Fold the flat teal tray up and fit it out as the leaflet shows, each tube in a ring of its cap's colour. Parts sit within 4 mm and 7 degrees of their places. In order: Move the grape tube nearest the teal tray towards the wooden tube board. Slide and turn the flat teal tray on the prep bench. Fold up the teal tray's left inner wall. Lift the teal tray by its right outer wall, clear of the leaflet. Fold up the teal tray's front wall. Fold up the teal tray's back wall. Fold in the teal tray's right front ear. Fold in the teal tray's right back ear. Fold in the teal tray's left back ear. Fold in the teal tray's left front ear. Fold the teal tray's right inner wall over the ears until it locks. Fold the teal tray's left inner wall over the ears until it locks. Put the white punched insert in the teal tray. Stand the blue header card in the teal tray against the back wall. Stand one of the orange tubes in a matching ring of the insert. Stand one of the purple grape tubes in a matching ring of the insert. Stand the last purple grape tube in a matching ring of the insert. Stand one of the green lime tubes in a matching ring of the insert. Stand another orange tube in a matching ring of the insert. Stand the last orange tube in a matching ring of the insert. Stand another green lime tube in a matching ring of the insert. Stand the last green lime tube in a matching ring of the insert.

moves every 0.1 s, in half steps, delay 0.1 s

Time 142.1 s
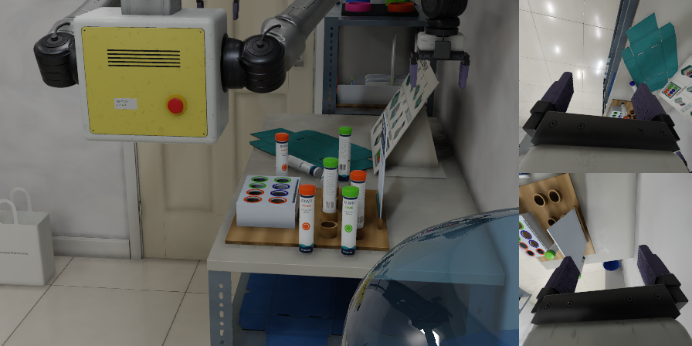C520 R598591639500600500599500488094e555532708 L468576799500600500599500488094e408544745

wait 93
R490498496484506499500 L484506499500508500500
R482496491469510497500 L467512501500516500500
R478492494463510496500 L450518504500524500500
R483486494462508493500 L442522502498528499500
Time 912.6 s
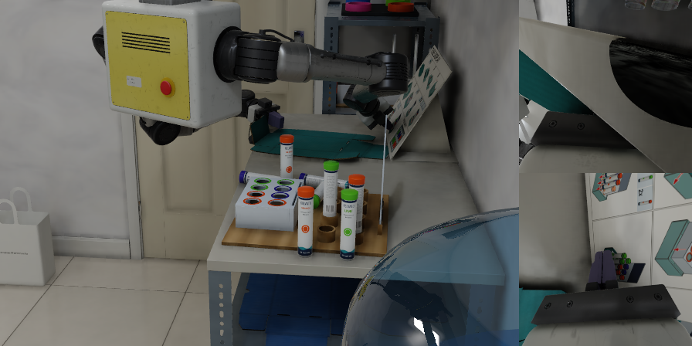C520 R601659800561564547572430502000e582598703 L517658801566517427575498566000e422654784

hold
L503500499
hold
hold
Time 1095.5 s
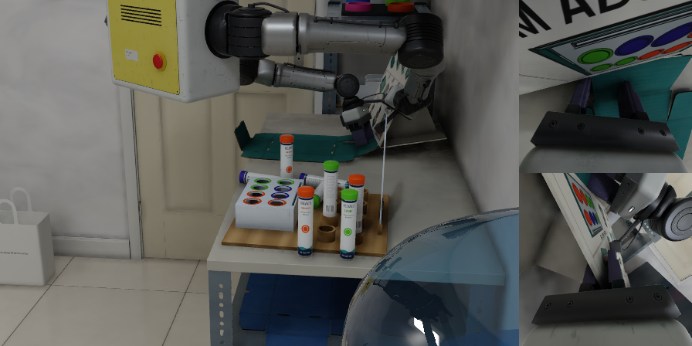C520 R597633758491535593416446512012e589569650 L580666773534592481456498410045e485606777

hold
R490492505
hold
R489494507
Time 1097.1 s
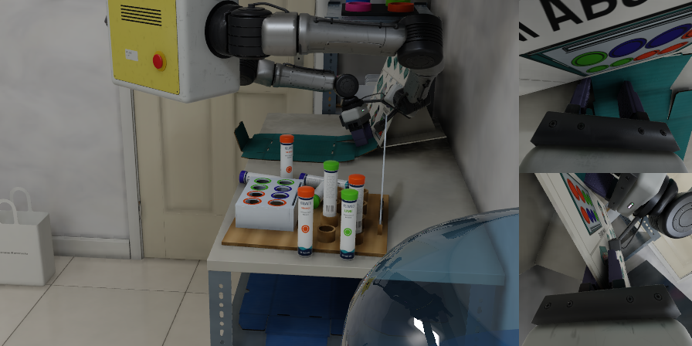C520 R597632760491533594417446511012e589569651 L580666774534592481457498410045e484607777

R489496507
R489496507
hold
R487496506
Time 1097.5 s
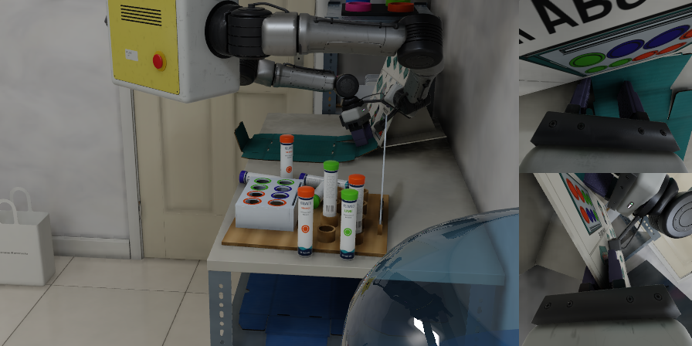C520 R597632760491533594417446511012e589569652 L580666774534592481457498410045e484607777

R487496506
hold
hold
hold
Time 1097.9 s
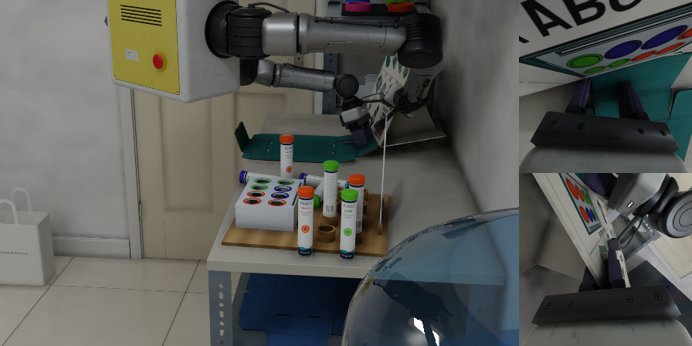C520 R597632761491533594417446511012e589569652 L580666774534592481456498410045e484607777

hold
hold
hold
hold
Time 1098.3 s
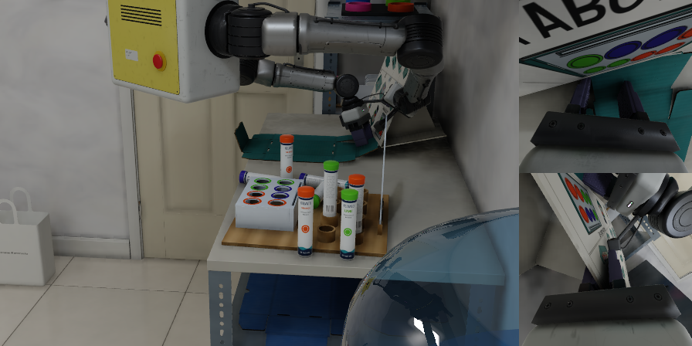C520 R597632761491533594417446511012e589569652 L580666774534592481456498410045e484607777

hold
hold
hold
hold
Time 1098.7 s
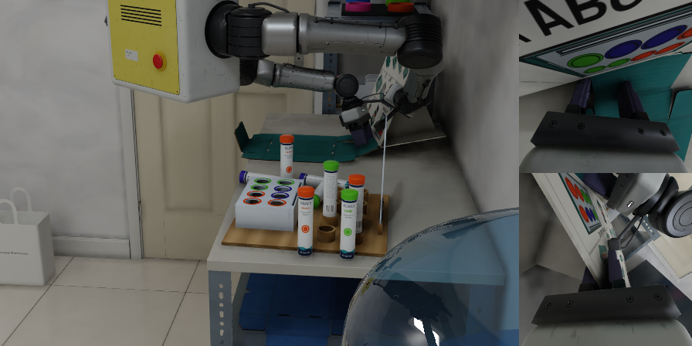C520 R597632760491533594417446511012e589569652 L580666774534592481456498410045e484607778

hold
hold
hold
R484500507
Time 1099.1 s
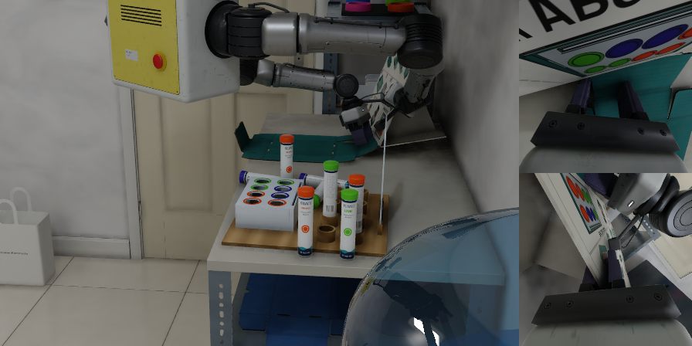C520 R597631760491533594417446511011e589569651 L580666774534592481456497410045e484607778

hold
hold
R485502505
hold
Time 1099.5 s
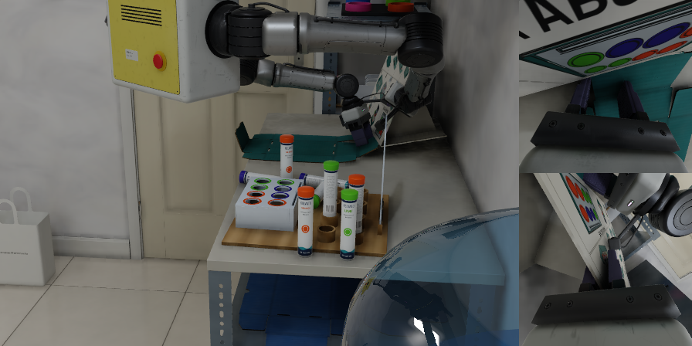C520 R597631761491533594417446510012e589568652 L580666774534592481456498410045e484607778

R488502504 L503516488
R490502505
R491502506 L501516487
R491502506
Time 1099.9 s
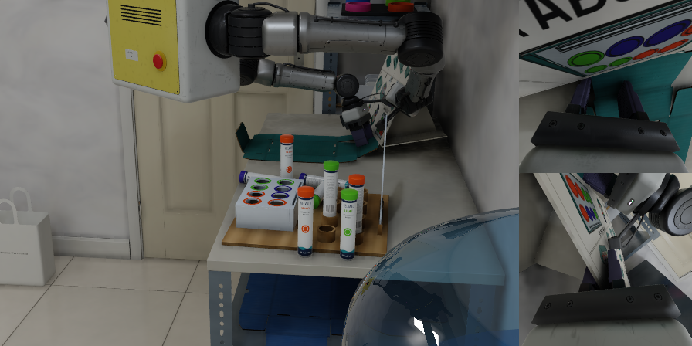C520 R598631760490532594417446510011e589568653 L580666774534592481456498410045e484607777

R493500507 L501516487
R494500506 L502516485
R494500506
R494498506 L500514486
